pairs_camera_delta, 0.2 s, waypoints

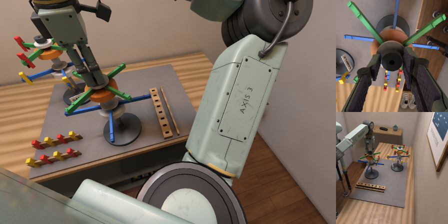R -194 -102 357, -1 59 81, 39 75 -54, 38. Base. Camera 538, 0 -59 -81

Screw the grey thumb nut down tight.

rotation rx=+0.0 ry=-1.5 rz=-2.0 grip=+6 | base forward=+0 left=+0 turn_left=+0.0
